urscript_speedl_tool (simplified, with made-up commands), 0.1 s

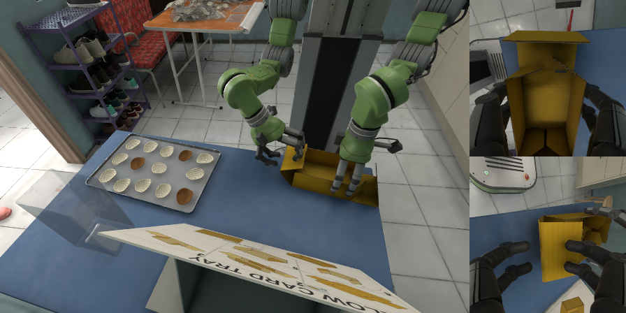R 129 502 453, 55 81 -19, 76 -58 -28, 49, tips 18 -32 131, 18 32 131, -18 33 131, -18 -32 131. L 271 509 399, 0 100 0, -34 0 -94, 103, tips 19 57 148, 18 -63 150, -18 -63 149, -18 56 148. Base. Camera 555, -4 73 68, 100 5 0

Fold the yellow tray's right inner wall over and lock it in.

right: speedl(in_tool([0.002, 0.064, 0.039, 0.20, -0.01, 0.03]), a=5)
right: rq_move(157)
right: set_thumb([0.000, 0.000, 0.000])
right: set_index([0.000, 0.000, 0.000])
right: set_middle([0.000, 0.000, 0.000])
right: set_ring([0.000, 0.000, 0.000])
left: speedl(in_tool([0.000, 0.000, 0.000, 0.00, 0.00, 0.00]), a=5)
left: rq_move(77)
left: set_thumb([0.000, 0.000, 0.000])
left: set_index([0.000, 0.000, 0.000])
left: set_middle([0.000, 0.000, 0.000])
left: set_ring([0.000, 0.000, 0.000])
set_base([0.000, 0.000, 0.00])
